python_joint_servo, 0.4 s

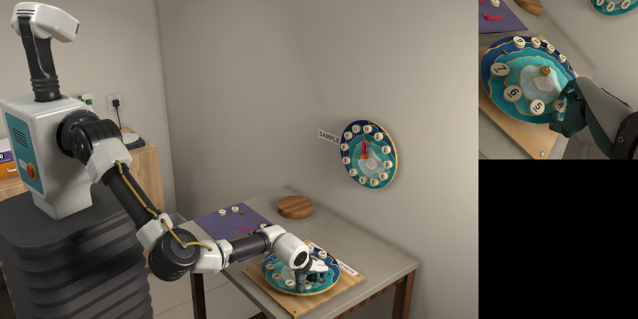R joints -6 50 82 60 -42 -14, 404 -536 837, 1 1 -100, 100 5 1, 12, tips 17 28 107, 18 64 108, 6 45 63, -10 43 55, -22 42 51. Torso joints 440. Base. Camera -478 -1153 1729, 65 64 -41, 69 -72 -4
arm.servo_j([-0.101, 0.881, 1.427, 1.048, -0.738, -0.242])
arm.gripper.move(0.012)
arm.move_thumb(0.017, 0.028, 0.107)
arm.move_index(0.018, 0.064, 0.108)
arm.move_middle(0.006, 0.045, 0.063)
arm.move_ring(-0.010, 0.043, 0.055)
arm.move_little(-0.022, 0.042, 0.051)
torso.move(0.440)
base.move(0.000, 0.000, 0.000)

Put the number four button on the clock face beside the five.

arm.servo_j([-0.101, 0.879, 1.425, 1.047, -0.736, -0.244])
arm.gripper.move(0.000)
arm.move_thumb(0.018, 0.033, 0.104)
arm.move_index(0.019, 0.058, 0.105)
arm.move_middle(0.006, 0.044, 0.063)
arm.move_ring(-0.011, 0.044, 0.055)
